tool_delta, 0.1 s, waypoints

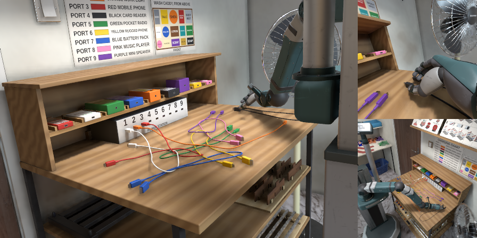R 252 306 1341, -65 53 55, 50 -26 83, 26, tips 15 26 124, 24 67 125, 6 67 126. Base. Camera 1117, -2 25 97, 100 8 0

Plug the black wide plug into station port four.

R497499517501500499499t500500500 B501500500
